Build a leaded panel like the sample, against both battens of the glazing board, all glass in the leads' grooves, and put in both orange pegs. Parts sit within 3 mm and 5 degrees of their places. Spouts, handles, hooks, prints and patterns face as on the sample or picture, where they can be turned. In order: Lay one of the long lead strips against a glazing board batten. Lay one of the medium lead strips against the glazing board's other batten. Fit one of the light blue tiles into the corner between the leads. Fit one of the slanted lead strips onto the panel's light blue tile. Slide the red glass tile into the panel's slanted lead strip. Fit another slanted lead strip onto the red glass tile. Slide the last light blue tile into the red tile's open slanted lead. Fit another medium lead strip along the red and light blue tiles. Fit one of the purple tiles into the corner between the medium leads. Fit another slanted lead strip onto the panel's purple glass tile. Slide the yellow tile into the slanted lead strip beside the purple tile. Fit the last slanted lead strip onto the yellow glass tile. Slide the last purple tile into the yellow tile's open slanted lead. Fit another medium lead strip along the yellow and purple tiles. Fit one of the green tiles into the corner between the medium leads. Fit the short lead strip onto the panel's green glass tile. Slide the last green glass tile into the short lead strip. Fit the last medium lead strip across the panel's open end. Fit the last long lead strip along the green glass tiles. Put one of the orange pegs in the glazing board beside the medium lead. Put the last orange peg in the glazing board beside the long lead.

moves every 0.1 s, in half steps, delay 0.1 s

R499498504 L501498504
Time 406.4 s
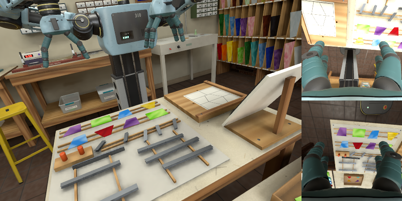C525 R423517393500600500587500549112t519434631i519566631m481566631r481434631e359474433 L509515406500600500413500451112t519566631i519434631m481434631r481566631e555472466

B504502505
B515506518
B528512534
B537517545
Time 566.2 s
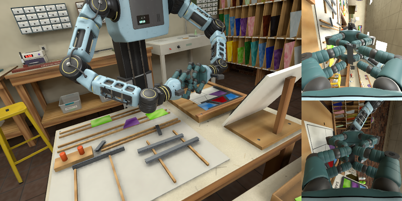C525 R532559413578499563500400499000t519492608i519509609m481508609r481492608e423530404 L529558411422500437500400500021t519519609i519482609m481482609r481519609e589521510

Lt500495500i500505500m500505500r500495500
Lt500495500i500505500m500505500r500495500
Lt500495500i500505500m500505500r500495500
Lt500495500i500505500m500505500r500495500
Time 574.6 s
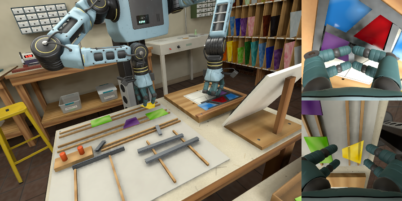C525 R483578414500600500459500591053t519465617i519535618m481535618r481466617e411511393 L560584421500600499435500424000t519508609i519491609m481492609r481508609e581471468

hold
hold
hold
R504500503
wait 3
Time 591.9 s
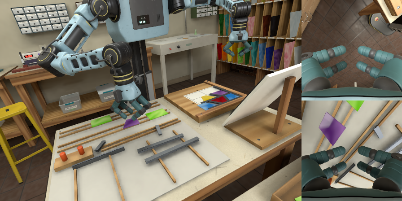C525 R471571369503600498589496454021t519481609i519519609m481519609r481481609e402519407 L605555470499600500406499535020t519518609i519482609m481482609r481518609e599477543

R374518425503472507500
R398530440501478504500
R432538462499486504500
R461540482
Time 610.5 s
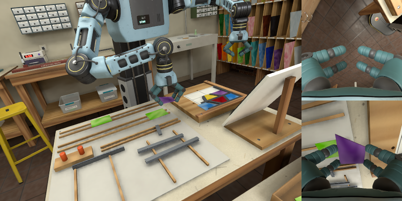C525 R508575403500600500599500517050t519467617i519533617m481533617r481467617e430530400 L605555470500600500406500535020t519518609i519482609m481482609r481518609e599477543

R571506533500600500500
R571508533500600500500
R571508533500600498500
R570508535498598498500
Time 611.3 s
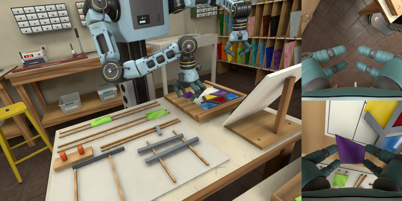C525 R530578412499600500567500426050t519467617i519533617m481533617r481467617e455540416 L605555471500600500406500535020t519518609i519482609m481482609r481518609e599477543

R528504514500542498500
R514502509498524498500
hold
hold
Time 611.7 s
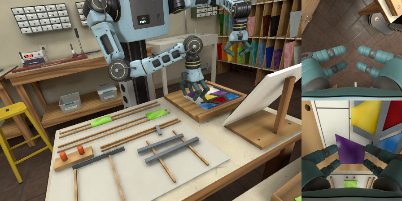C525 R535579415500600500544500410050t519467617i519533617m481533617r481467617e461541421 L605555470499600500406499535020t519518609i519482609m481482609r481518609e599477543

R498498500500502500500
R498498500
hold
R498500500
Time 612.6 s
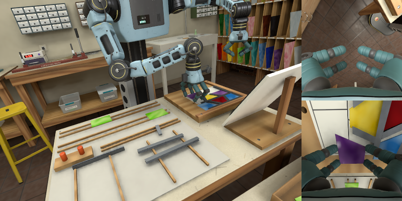C525 R536580415500600500541500409050t519467617i519533617m481533617r481467617e461541422 L605555471499600500406499535020t519518609i519482609m481482609r481518609e599477543

hold
hold
R498504500
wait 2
R498500500
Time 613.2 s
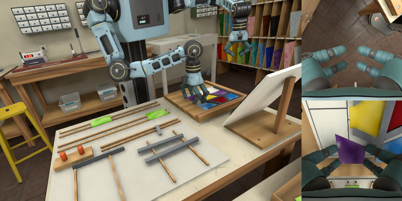C525 R536583415500600500541500409050t519467617i519533617m481533617r481467617e461542422 L605555471499600500406500535020t519518609i519482609m481482609r481518609e599477543

hold
hold
L498498500
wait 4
Rm500495499
Rt500501500i500498500m500498500r500503500
Rt500499500i500501500m500501500r500499500
Rt500497502i500503502m500503502r500497502
Rr500497502
R498500502498500498500t500498502i500502502m500502502
R498500502493500496500
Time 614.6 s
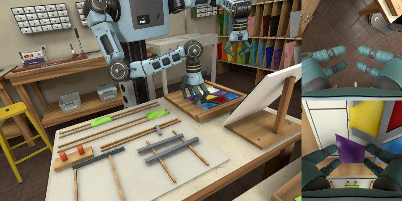C525 R536583415500600500541500409053t519465618i519535618m481535618r481465618e461542422 L605555470499600500406500535020t519518609i519482609m481482609r481518609e599477543

R496498501487498493500t500498501i500501501
R496494501479498492500r500498501
R496492501479498492500t500498501
R496490501481498492500r500498501
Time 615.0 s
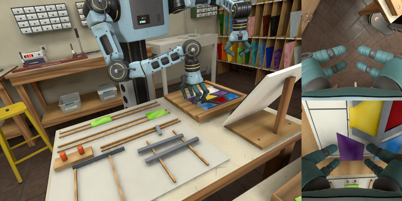C525 R536582415502600495541494409055t519465618i519536619m481536619r481465618e459542422 L605555470499600500406499535020t519518609i519482609m481482609r481518609e599477543

R500492498487498493500t500498501r500499501
R509496494
R517498487
R521498478498500500500r500501500
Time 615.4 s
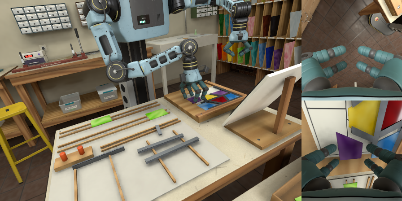C525 R536581414506599487541485410057t519463619i519536619m481536619r481463619e458542422 L605555470499600500406500535020t519518609i519482609m481482609r481518609e599477543

R520498471
R518500473
R513500476t500501500
R508500479
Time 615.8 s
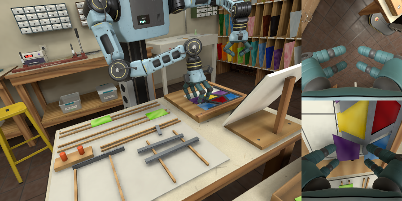C525 R540581411506599486541485410058t519462619i519536619m481536619r481464619e461541421 L605555470499600500406499535020t519518609i519482609m481482609r481518609e599477543

R505500485
Rt500501500
R498498502
R492496511t500502499
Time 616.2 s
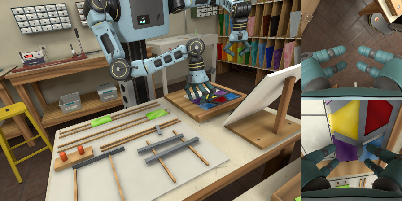C525 R541581408506599486541485410058t519462619i519536619m481536619r481463619e463540420 L605555471499600500406500535020t519518609i519482609m481482609r481518609e599477543

R491490516t500503499r500501499
R491482516t500502500
R491480513t500499500r500499500
Rt500499500r500499500
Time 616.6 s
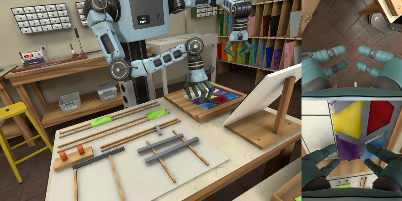C525 R540579410506599486541485410055t519465619i519536619m481536619r481464619e462541421 L605555470499600500406499535020t519518609i519482609m481482609r481518609e599477543

hold
Ri500501500
hold
hold
hold
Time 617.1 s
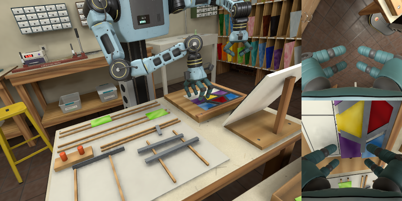C525 R540578411506599486541485410057t519464619i519537619m481536619r481464619e462541421 L605555470499600500406499535020t519518609i519482609m481482609r481518609e599477543

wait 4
R486496487t500509493i500491493m500491493r500509493
R475494470502502500500t500512491i500488491m500489491r500512491
R456492444504502501500i500489491m500489491r500511491
R439490420506502501500t500508496i500491495m500491495r500509495
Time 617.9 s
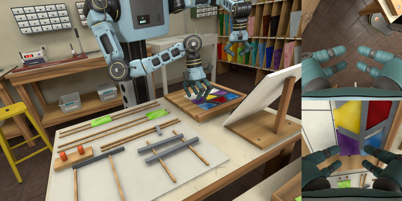C525 R538577408506599486541485410039t519473612i519528613m481528613r481472613e461541420 L605555471499600500406499535020t519518609i519482609m481482609r481518609e599477543

R420488394507502504500t500499500i500499500m500499500r500501500
R406488373509504504500t500502498i500497498m500497498r500503498
R398492361509504504500t500504499i500496499m500496499r500504499e432478441
R397496353509504504500t500504498i500496497m500496497r500504497
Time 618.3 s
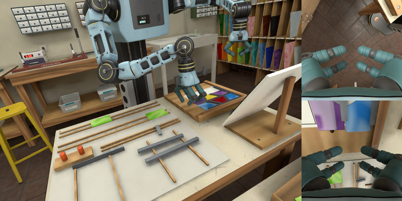C525 R526576392504599491540490409031t519476609i519523610m481523610r481477610e452540414 L605555470499600500406499535020t519518609i519482609m481482609r481518609e599477543

R400502351509504504500t500504498i500495497m500495497r500505497
R404508350509504504500t500500501i500499500m500499500r500500501
R414514362507504504500t500501500i500498500m500498500r500502500
R426518381505504503500t500502499i500497499m500497499r500503499
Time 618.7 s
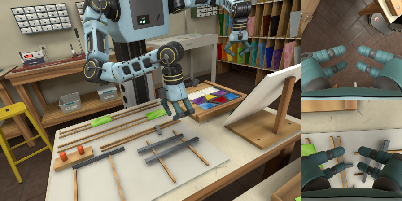C525 R510577368502600497538496408023t519480609i519519608m481519608r481481608e443536405 L605555470499600500406500535020t519518609i519482609m481482609r481518609e599477543

R443514409504504503500t500501500i500499500m500499500r500501500
R460512437i500501501m500501501r500499501
R477506463502502502500
Ri500501501r500499501
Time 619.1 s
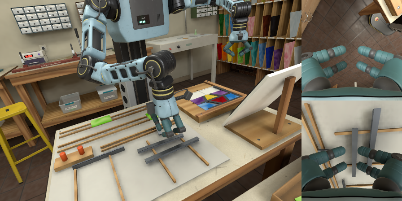C525 R501579354501600500536499407021t519481609i519518608m481518608r481482608e440532400 L605555470500600500406500535020t519518609i519482609m481482609r481518609e599477543

R495500495
hold
hold
R494506499
R492514498
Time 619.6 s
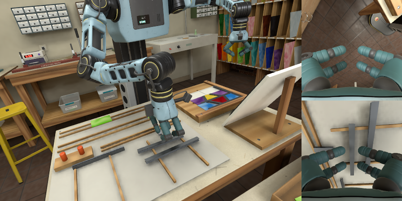C525 R500579352500600500536500407022t519481609i519519609m481519609r481481609e440531399 L605555470499600500406500535020t519518609i519482609m481482609r481518609e599477543

R490524498
R488528498498500500500
R490528498
R494522499
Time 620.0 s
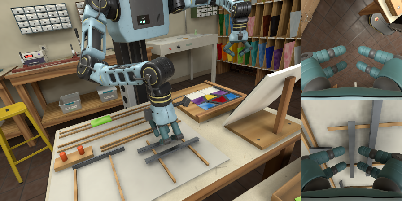C525 R499582352500600500536500407022t519481609i519519609m481519609r481481609e440531400 L605555470499600500406500535020t519518609i519482609m481482609r481518609e599477543

R496514499
hold
hold
R500500502
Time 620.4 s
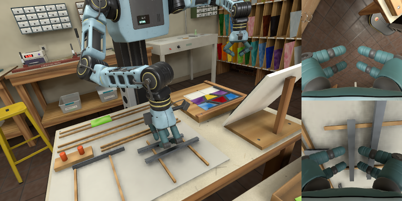C525 R499585351500600499536499407022t519481609i519519609m481519609r481481609e439532401 L605555470499600500406500535020t519518609i519482609m481482609r481518609e599477543

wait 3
Rt500505500i500495500m500495500r500505500
hold
Rt500505500r500505500
Rt500505500i500495500m500495500r500505500
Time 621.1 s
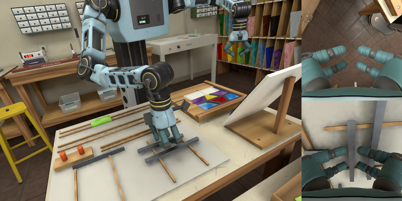C525 R499586352500600499536499407016t519484609i519516609m481516609r481484609e439532401 L605555470499600500406500535020t519518609i519482609m481482609r481518609e599477543

Rt500505500i500495500m500495500r500505500
Rt500505500i500495500r500505500
Rt500505500i500495500m500495500r500505500
Rt500499500i500501500m500495500r500505500
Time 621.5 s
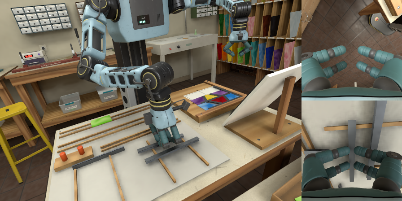C525 R499586352500600499536499407006t519489609i519512609m481512609r481489609e439532401 L605555470499600500406500535020t519518609i519482609m481482609r481518609e599477543

Ri500501500r500499500
Rt500501500i500499500m500500499r500500499
Rt500503499i500496498m500498498r500503498
Rt500505498i500494497m500496497r500505497
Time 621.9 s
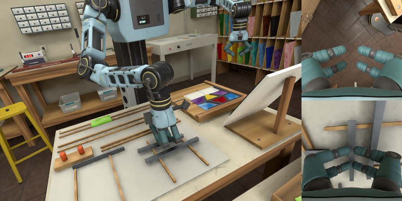C525 R499585351500600499536499407004t519490609i519511609m481508609r481491609e440532400 L605555470499600500406500535020t519518609i519482609m481482609r481518609e599477543

hold
hold
R498484502
R499468504
R511448525
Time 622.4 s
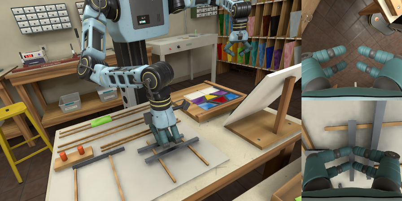C525 R499585352500600499536499407000t519492608i519509609m481508609r481492608e439532401 L605555470499600500406500535020t519518609i519482609m481482609r481518609e599477543

R528440553500498500500
R553446592
R573460623
R587476642502498500500
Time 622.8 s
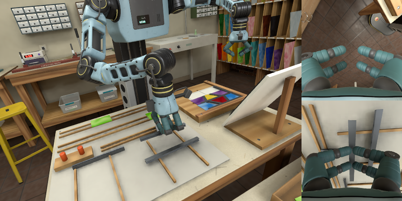C525 R503577358500600499537499407000t519492609i519509609m481508609r481492609e440532401 L605555470500600500406500535020t519518609i519482609m481482609r481518609e599477543

R596486650502496500500
R602496651
R604502650500496500500
R607508648500496498500
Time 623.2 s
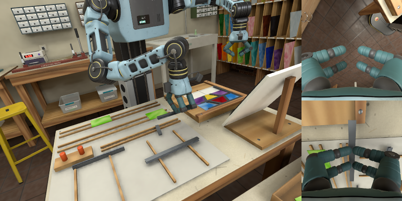C525 R518574380500600499538499408000t519492609i519509609m481508609r481492609e448537408 L605555470499600500406499535020t519518609i519482609m481482609r481518609e599477543

R609512647500496498500
R609514645
R606514642502496498500
R598512630e587486552
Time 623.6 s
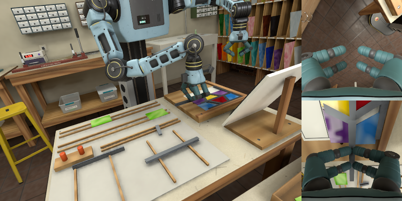C525 R536576404500600499540499408000t519492609i519509609m481508609r481492609e462539417 L605555470500600500406500535020t519518609i519482609m481482609r481518609e599477543

R585510613500496498500
R564508587
R545504560
R523502535
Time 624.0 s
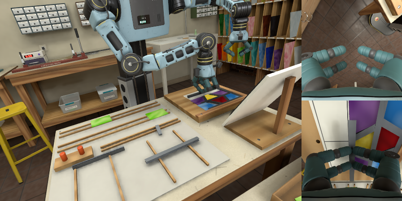C525 R550578422499600499542499409000t519492609i519509609m481508609r481492609e475537425 L605555471499600500406499535020t519518609i519482609m481482609r481518609e599477543

hold
hold
hold
hold
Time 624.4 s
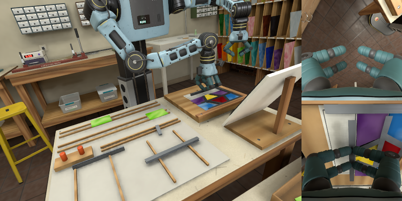C525 R554579427500600499542499409000t519492609i519509609m481508609r481492609e478536427 L605555470499600500406500535020t519518609i519482609m481482609r481518609e599477543

R500510502
R502518502502498500500
R503524505
R503522505
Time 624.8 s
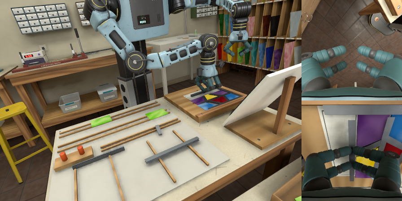C525 R554580427500600499542499409000t519492609i519509609m481508609r481492609e478536427 L605555470499600500406499535020t519518609i519482609m481482609r481518609e599477543

R505518505
R504514503500500498500e505494495
Re504494491
R500504500
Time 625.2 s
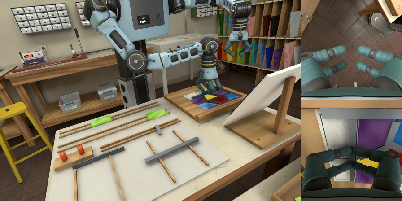C525 R555583428500600500543500410000t519492609i519509609m481508609r481492609e479535428 L605555470499600500406500535020t519518609i519482609m481482609r481518609e599477543

hold
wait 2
R498498500
hold
hold
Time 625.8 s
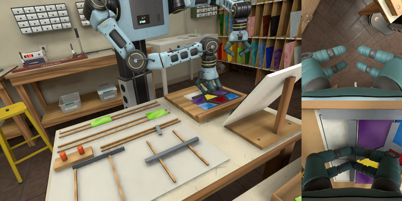C525 R556583428500600500543500410000t519492609i519509609m481508609r481492608e479535426 L605555470499600500406499535020t519518609i519482609m481482609r481518609e599477543

hold
Rt500502499i500497498m500498498r500503498
Rt500501500i500499500m500499500r500501500
R498500502t500498500i500502500m500502500r500498500
Rt500496500i500504500m500504500r500496500
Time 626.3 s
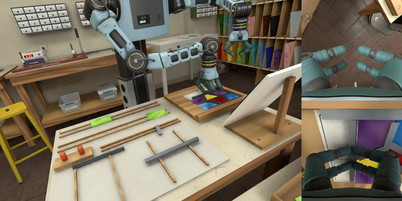C525 R556583428500600500543500410000t519492609i519509609m481508609r481492609e479535426 L605555470499600500406499535020t519518609i519482609m481482609r481518609e599477543

Rt500491500i500509500m500509500r500491500
Rt500487500i500512500m500513500r500487500
Rm500510500
Rt500494500i500506500
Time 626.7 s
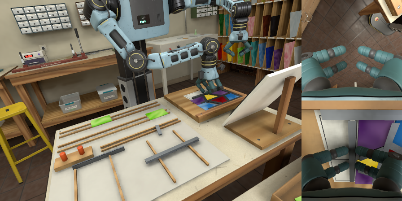C525 R556584428500600500543500410012t519486609i519514609m481514609r481487609e479535427 L605555470499600500406499535020t519518609i519482609m481482609r481518609e599477543

Rr500497500
hold
R496500499498500500500
R494500499496500497500
R492500498491500496500
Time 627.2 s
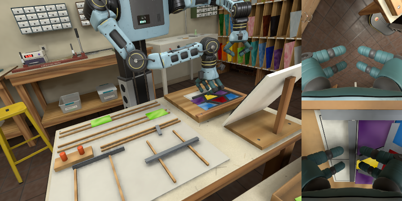C525 R556584428500600500543500410028t519478609i519522609m481522609r481478609e479535427 L605555470499600500406499535020t519518609i519482609m481482609r481518609e599477543

R491498496485500493500
R487496495480502490500
R487494493476502489500
R487494491476502489500
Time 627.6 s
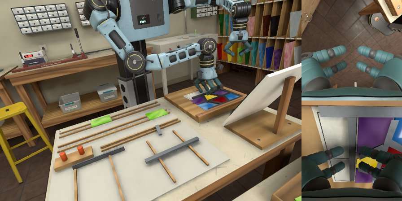C525 R555584427504600493542492410028t519478609i519522609m481522609r481478609e476536426 L605555470499600500406499535020t519518609i519482609m481482609r481518609e599477543

R493496486480500490500
R498498481485500493500
R505498476
R507498477
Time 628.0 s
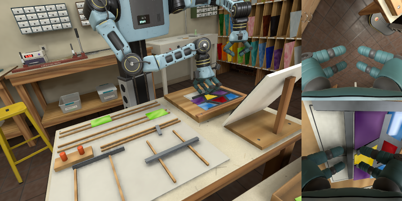C525 R554583425509598482541480411028t519478609i519522609m481522609r481478609e473538426 L605555470499600500406499535020t519518609i519482609m481482609r481518609e599477543

R507498477
R506498483
hold
R498498498
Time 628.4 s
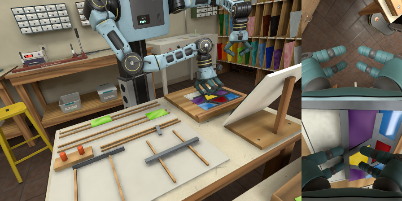C525 R555583421509598480541478412028t519478609i519522609m481522609r481478609e474537424 L605555470499600500406499535020t519518609i519482609m481482609r481518609e599477543

R492498509
R489492516
R489484516
R491480513
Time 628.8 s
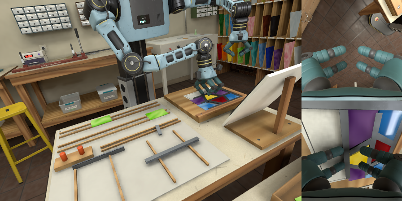C525 R555582422509598480541478412028t519478609i519522609m481522609r481477609e474537425 L605555470499600500406499535020t519518609i519482609m481482609r481518609e599477543

R494484507
hold
hold
hold
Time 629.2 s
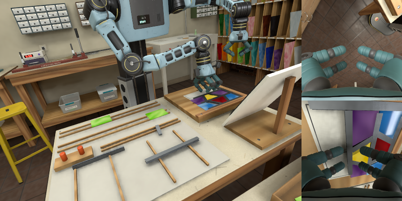C525 R554580423510597480541478412028t519478609i519522609m481522609r481478609e473537425 L605555470499600500406500535020t519518609i519482609m481482609r481518609e599477543

hold
R492486498t500493504i500507504m500507504r500494504
R481474494504500501500t500487509i500513509m500513509r500488509
R451472480505500503500i500512508
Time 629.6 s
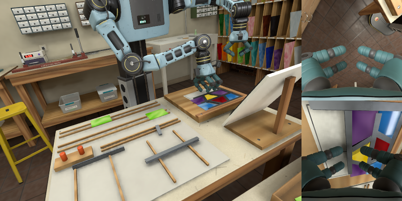C525 R554579423509598480541478411034t519475611i519525611m481524610r481475611e474537425 L605555470499600500406499535020t519518609i519482609m481482609r481518609e599477543

R419476465509500504500
R386484448511500506500r500496502
R360488437513502507500e384518456
R345492430513502507500
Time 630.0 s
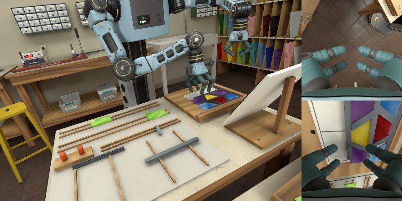C525 R541575418508599485541483410053t519465618i519534617m481534618r481466617e465540421 L605555470499600500406499535020t519518609i519482609m481482609r481518609e599477543

R337496426513500509500
R336504426514500509500
R339510428514500509500
R354512436513500509500
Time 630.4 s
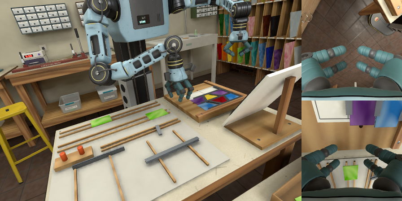C525 R516575407505600493541492409053t519465618i519534617m481534618r481465618e443541415 L605555470499600500406499535020t519518609i519482609m481482609r481518609e599477543

R373512443511500508500
R401510457
R429508469505500505500
R459504481
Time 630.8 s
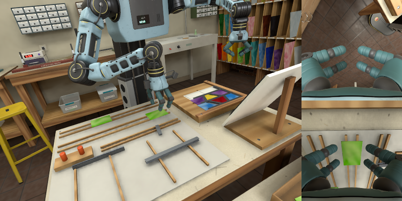C525 R497577398501600498541498409053t519465618i519534617m481534618r481465618e424537414 L605555470499600500406499535020t519518609i519482609m481482609r481518609e599477543

R479502492
hold
hold
hold
R498512500
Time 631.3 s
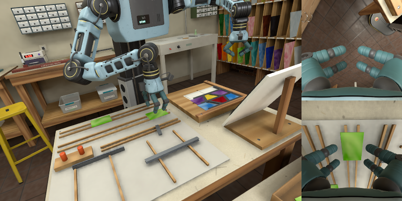C525 R493578397500600499541499409053t519465618i519534617m481534618r481465618e420535413 L605555470499600500406499535020t519518609i519482609m481482609r481518609e599477543

R498526500502500500500
R498538500
R500540500
R498536500
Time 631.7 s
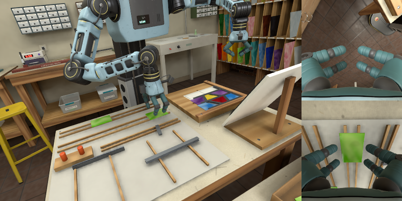C525 R493580397500600500541500409053t519465618i519534617m481534618r481465618e420536414 L605555470499600500406500535020t519518609i519482609m481482609r481518609e599477543

R498530502
R498518502
hold
hold
